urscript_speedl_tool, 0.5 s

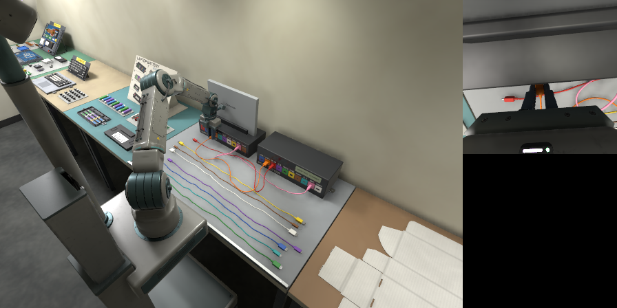R -113 838 1113, 0 100 -1, 76 0 -65, 16. Base. Camera 890, 0 66 75, 100 1 0

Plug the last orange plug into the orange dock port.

speedl(in_tool([0.048, 0.000, 0.001, 0.00, 0.00, 0.00]), a=5)
rq_move(255)
set_base([-0.001, 0.000, 0.002])
